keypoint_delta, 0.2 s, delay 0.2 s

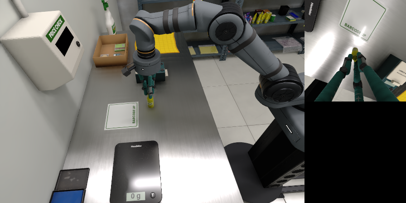R -45 544 531, -2 100 0, -96 -2 28, 18. Base. Camera 632, -5 75 66, 100 6 0

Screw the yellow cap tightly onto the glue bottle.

R497512499474500494532501511
